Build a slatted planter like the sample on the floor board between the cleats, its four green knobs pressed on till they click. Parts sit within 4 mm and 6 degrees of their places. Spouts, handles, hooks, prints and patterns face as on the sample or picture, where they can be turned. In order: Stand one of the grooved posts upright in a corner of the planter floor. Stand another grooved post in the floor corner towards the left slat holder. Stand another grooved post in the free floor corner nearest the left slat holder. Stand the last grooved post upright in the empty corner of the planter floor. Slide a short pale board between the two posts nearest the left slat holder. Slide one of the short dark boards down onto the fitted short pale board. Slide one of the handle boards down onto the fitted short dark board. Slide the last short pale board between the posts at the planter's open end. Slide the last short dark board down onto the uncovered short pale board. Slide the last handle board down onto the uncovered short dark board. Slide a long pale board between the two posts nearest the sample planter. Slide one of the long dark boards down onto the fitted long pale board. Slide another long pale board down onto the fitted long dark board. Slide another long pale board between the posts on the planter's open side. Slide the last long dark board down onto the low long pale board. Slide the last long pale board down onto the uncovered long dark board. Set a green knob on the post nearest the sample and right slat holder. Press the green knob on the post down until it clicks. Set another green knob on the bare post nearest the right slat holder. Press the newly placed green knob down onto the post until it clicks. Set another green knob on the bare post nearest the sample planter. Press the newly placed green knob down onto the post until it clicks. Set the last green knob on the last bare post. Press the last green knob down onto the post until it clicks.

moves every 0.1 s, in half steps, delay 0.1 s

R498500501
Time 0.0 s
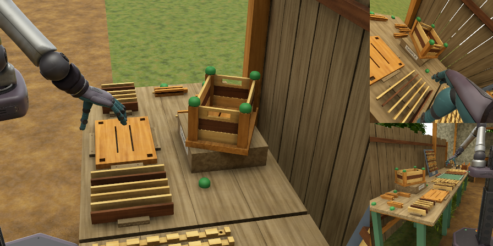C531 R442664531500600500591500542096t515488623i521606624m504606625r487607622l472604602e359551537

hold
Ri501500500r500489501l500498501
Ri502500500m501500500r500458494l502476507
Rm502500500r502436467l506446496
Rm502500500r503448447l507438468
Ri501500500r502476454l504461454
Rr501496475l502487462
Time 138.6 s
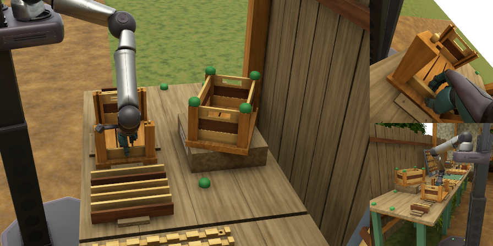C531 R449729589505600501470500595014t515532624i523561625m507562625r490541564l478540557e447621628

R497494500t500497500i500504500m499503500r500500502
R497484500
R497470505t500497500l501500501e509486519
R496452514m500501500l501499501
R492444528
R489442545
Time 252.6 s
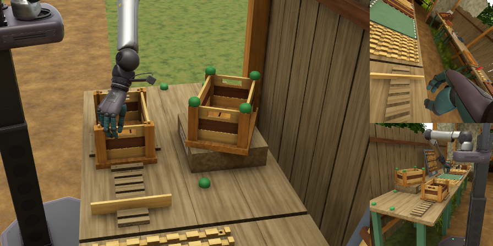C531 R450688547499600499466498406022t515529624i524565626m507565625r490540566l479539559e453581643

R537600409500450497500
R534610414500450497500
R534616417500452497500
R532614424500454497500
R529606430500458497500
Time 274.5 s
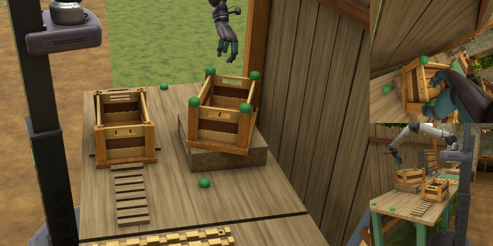C531 R547666664480597489560503420052t515513624i523580625m507580626r490540566l478539559e462570691

R526582517498450501500
R519592513497450500500
R515598511499450498500
R514602509499452498500
R512602508497452500500
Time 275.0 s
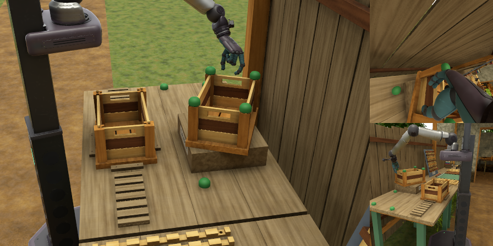C531 R552684668485597481584503446052t515513624i523580625m507580626r490540566l478539559e464580691

R512602508497452500500
R512602508496450498500
R511602509496450498500
R511602506496450498500
R512600508497450497500
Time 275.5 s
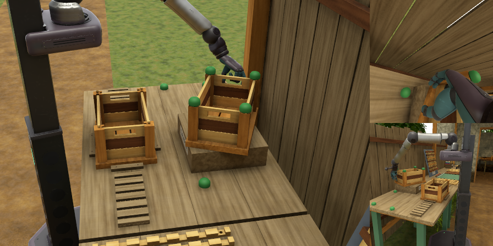C531 R555705670492596474598502478052t515513624i523580625m507580626r490540566l478539559e467595688

R512600508497452497500
R509592508497456497500
R508582506496460498500
R504560505497470497500
R504542502499480498500
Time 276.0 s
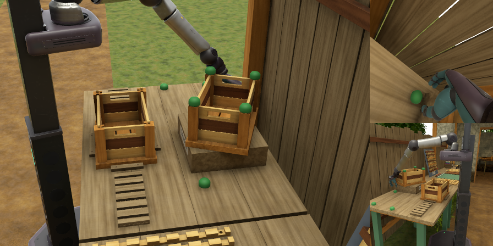C531 R558724672502595470599501510052t515513624i523580625m507580626r490540566l478539559e469611683

R501522502499488498500
hold
hold
hold
hold
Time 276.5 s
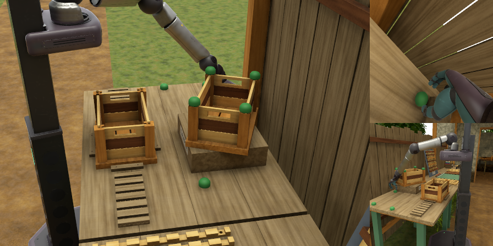C531 R559728672505595469599500517052t515513624i523580625m507580626r490540566l478539559e469614682

hold
hold
R499496496
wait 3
R498506494
R498516491
R498530486502500499500
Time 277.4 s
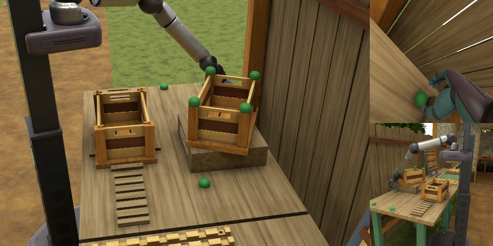C531 R559729672505595469599500517052t515513624i523580625m507580626r490540566l478539559e469614681

R498538483
R498542480
R498540483t500506500i500495500m500495500
R499530487
R501522492t500506500m500495500
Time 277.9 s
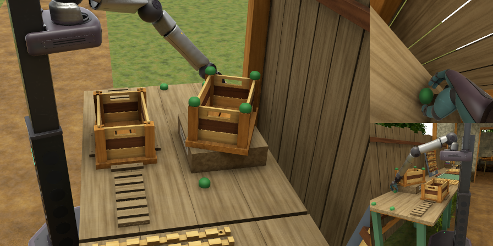C531 R559737669506595470599500517045t515517624i523577625m507577626r490540566l478539559e469622677

Rt500504500i500496500m500494500
Rt500504500i500496500m500495500
R497500497t500504500i500496500m500494500
Rt500499500i500496501m500500499
Rt500501499i500501500m500499499
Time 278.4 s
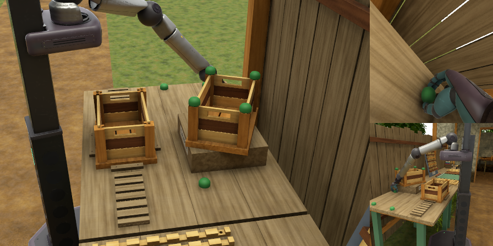C531 R559738668506595470599500517037t515520625i523572625m507572626r490540566l478539559e468624676

Rt500508498i500498499m500496498r500500499
Rt501517497i500495498m499492498r500500497l501500498
Rt501520495i499492498m499490497
Rt501519496r500500497l501500497
Ri499492498m500490497r500500497
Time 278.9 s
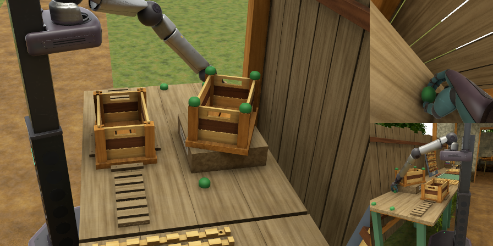C531 R559738668506595470599500517034t515522624i523572625m506571625r490540563l479539557e468624676

R500490500500502500500t501517496l500500498
R498476501r500500497l500500498
R500448506500506500500
R498418507500510500500r500500497l500501498
R498390507500516500500
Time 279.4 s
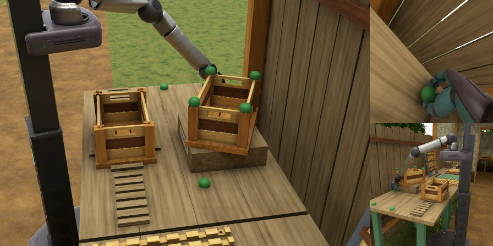C531 R559732669505595470599499514034t515522624i524571625m506571625r491540560l479540554e469618680

R498370504500520500500r500501497l500501498
R498360501500524500500
R498354501500526503500
R499354498500528503500r499501499l500501499
R500352497500528503500
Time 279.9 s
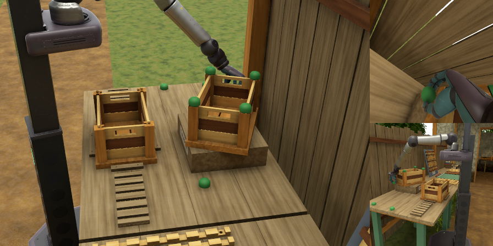C531 R559705670500595469600500498034t515522624i524571625m506571625r490541557l478541552e468593688

R499354496500528500500
R498354494500528500500t500517496r500501499
R492362491500528500500
R484374482498528501500
R471392470498528501500
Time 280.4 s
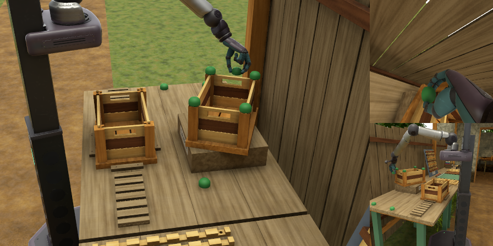C531 R558676669494595470598500479034t515522624i524571625m506571625r490542556l478542551e463571690

R456410459498528501500
R441430445500528500500
R428450433500528500500
R415468421500528500500
R404482411500528500500
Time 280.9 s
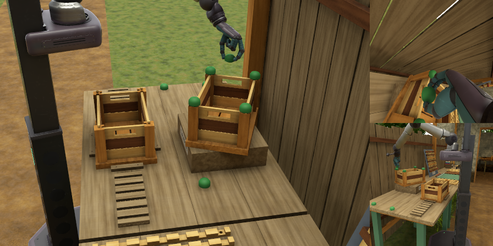C531 R546662658488595472592500460034t515522624i524571625m506571625r490542556l478542551e456558691

R396492405500528500500
R393498402500528500500
R391498399498528501500
R391498399498528501500
R391500399500526503500
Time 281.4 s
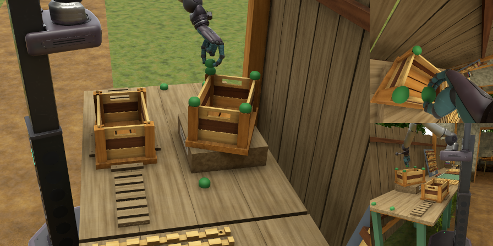C531 R524661639483595475582500443034t515522624i524571625m506571625r490542556l478542551e449552693

R392502401501528502500
R393508402500528500500
R394516404500528500500
R397528407500528500500
R401538408500528500500
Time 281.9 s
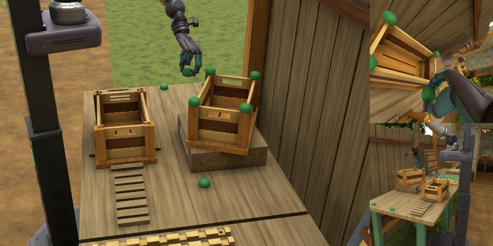C531 R502664620478595479569500428034t515522624i524571625m506571625r490542556l478542551e449549691

R405552413498528501500
R408564416498528501500
R410574419500526500500
R413582419500526500500
R417584424500526500500
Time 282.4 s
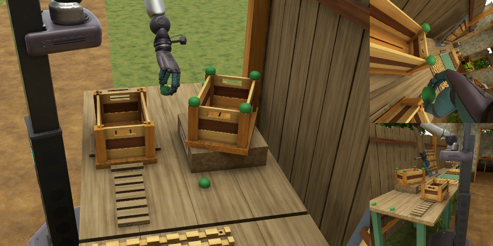C531 R484677603474595483554500416034t515522624i524571625m506571625r490542556l478542551e461560688

R424580431500524500500
R437564443500520500500
R454546460500514500500
R472528474500510500500
hold
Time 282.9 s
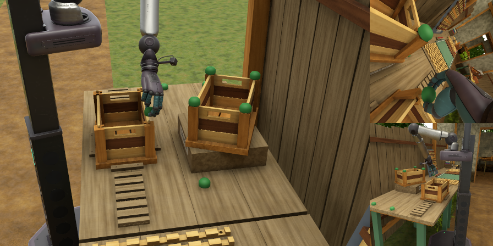C531 R472689593472595487543500410034t515522624i524571625m506571625r490542556l478542551e471573681

hold
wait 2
R500502500
R503506503
R504512507
R506516510
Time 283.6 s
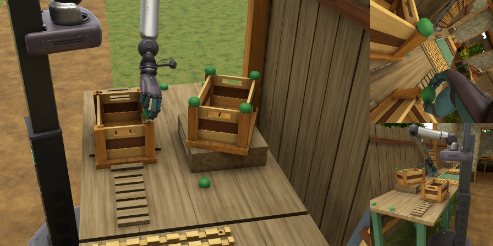C531 R472691593472595487542500409034t515522624i524571625m506571625r490542556l478542551e472575681

R502518506
R499516498
R493516492
R494516490
R495516494
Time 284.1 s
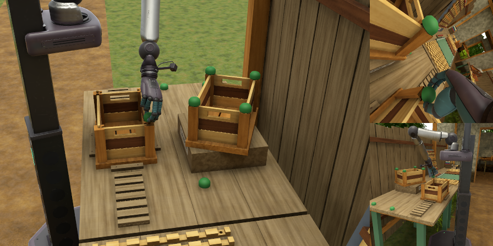C531 R472694593472595487542500409034t515522624i524571625m506571625r490542556l478542551e472578681

R499514498
Rt502517496i498489498m500495499r500501500
hold
hold
hold
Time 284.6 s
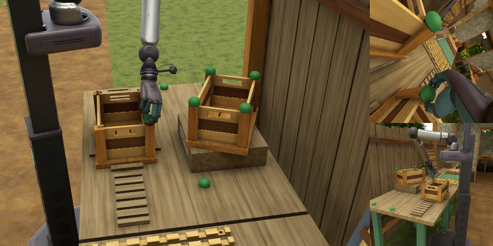C531 R472696593472595487542500409031t513524624i523572625m506568624r490543556l478542551e472580681

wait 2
Rt502508499i499494499m500497500
Rt500501500i500499500m500499500
Rt500498500i500502500m500502500
Rt500496500i500504500m500505500
Ri500504500
hold
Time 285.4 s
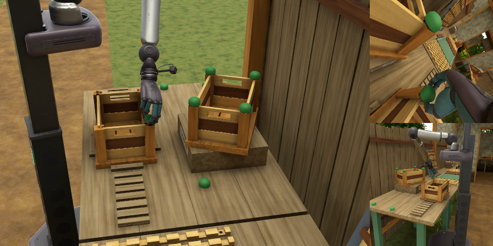C531 R472696593472595487542500409037t513521624i523575625m506571625r490543556l478542551e472580681

Ri500499500m500502500
Rt501499500i500499500m500502500r500499502l500499501
R497496497t501498500m500503500r500500504l500500503
R497490497502500499500t501498500i500501500r500499504l500499503
R497480497505500490500r500497505l501498506
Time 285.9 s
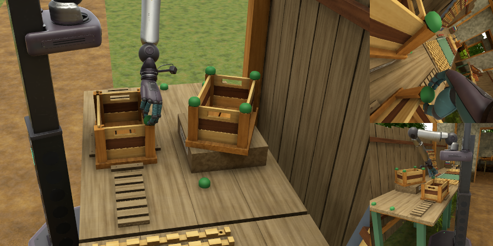C531 R472696593472595487542500409042t514518624i523575625m506576625r490543559l478541554e473579681

R496474495510500481500t501499500r500497504
R495470494515500471500r500498504e522454452
R493472492517500464500l500500502e530456437
R492476494517500464500t500502500m500499500r500501503e530466434
R493480495513500470500t501508500i500497500m500497500r500501501l501500500e525476441
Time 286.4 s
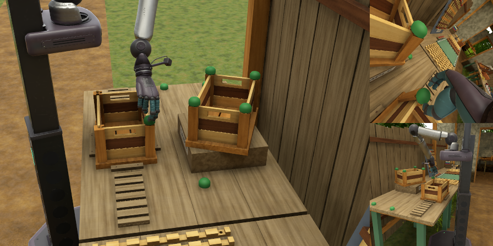C531 R472691593490599496542500409044t515518624i523576625m506576625r490540565l478539559e477571672

R495486497511500479500t500502500i500499500m500499500r500500501l500500501e517488456
Rt501508499i500495500m500496499r500500499l500500499e509494476
R497496497503500495500t500501500i500499500m500499500r500500501l500500501
Rt500508499i500496500m500496499r500500499l500500499
R499500498t499496501i501500500m500500501r500500501l500500501
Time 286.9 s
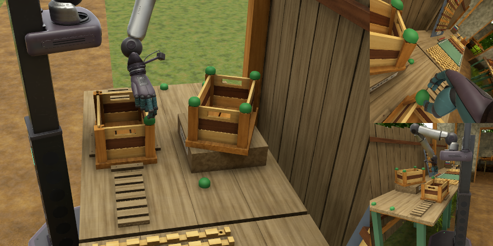C531 R472689593500600500542500409033t516525624i523572625m506572625r490540566l479539559e479569666

hold
Rt500502501i500495500m500496501
Rt500503500i500496500m500496500
Rt501512497i499495499m500495498r500500499l501500499
Rt500504500i500496500m500495500r499500500l501500500
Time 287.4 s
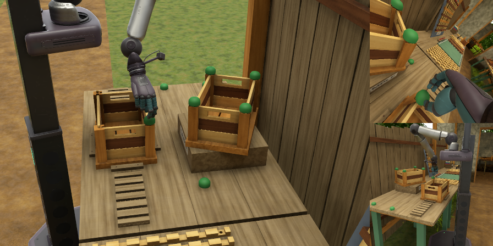C531 R472689593500600500542500409026t515527624i524568625m506568625r490540566l478539560e479570667

hold
Rt499499502r500500501
Rt500502500i500496500m500495500
Rt500506499i500497500m500497499r501500500
Rt502521493i499490497m500489496r500500497l500500498
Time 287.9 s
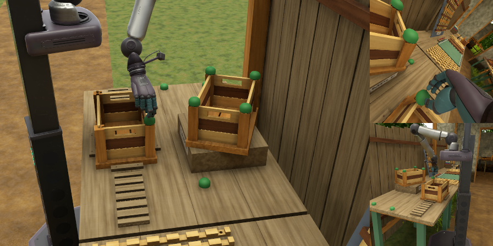C531 R472689593500600500542500409015t515532624i524562625m506562625r490540566l479539560e479570667

Rt500506499i500498500m500497499r500500499l500500499
Rt501513495i499493498m500493497r500500498l500500498
R499506498t499495502i500502501m500502501r500500501l500500501
R498514501t499491503i501503501m500504502
R498526501498500501500
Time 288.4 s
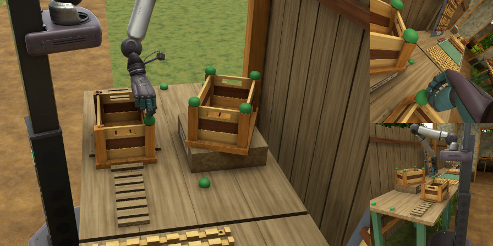C531 R472690593500600500542500409002t515540622i523558624m506557624r490540565l479539559e479570667

R498534501
R498534501r500500501
R497534500t500498500
R500534500t501497501
Rt501496502m501500501
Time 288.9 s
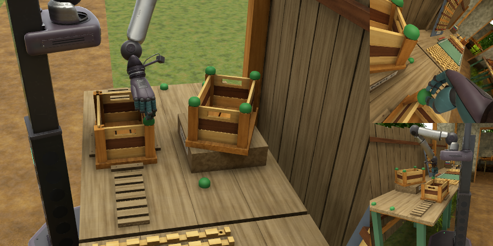C531 R471692592500600500541500409011t514535623i524561625m506561624r490540566l479539559e480573667

Rt501500501i499499500m501500501
Rt501507499i499496499m500497499r500500498l500500498
Rt502513496i499493498m500494498r500500497l501500497
Rt502512497
R504528502t502510497i499494498m500495498
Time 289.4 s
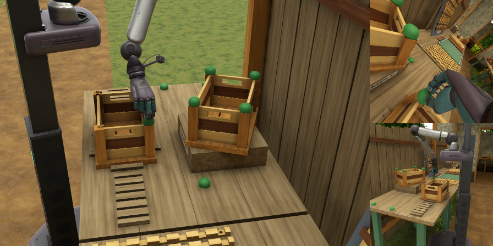C531 R471692592499600500541500409010t515535623i524560625m506561624r490540563l479539557e480573666

R504518502t501505499i499498499m500498499r500500501l500500501
R510500499498496501500t500489501i500511500m500510501r500500502l500500502
R519480491498490501500t500478501i501520500m500519501
R534460478499482498500t501474501i500521500m500522501l500500502
R548446461499474498500t501484500i500512500m500512500r500500501
R565450446499464498500t500495500i500503500
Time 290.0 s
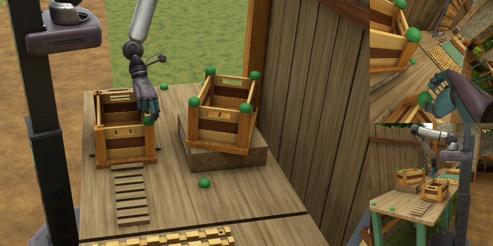C531 R475689591499600500547500412050t515515624i524580625m506579625r491540565l479539559e480567663

R578462434500458500500
R588474431500452500500i500499500e518468402
R593480427500450500500e517476398
R593486427502450499500e515484399
R593490424502450499500e513488396
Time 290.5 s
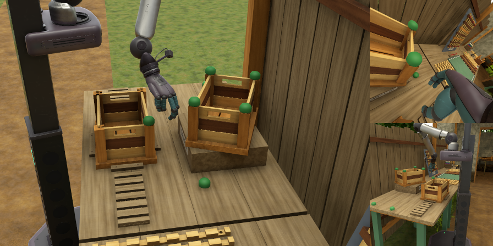C531 R492682578499600500572501430053t515513624i524580625m506581625r491540566l479539560e483560643

R591494425502450499500
R590500427499450498500
R587506432499450498500
R579518439499452498500
R569532448502452499500
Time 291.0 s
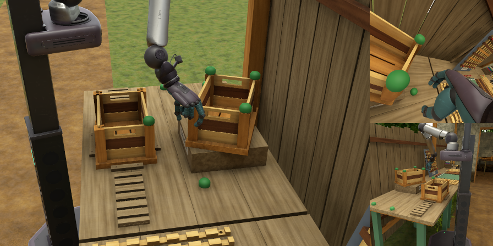C531 R511682563499600499591501459053t515513624i524580625m506581625r491540566l479539560e485561623

R555546457502450499500
R542564466502450499500
R529580475502450499500e508594440
R517594486500450497500e505608442
R508606493500452497500e501614449
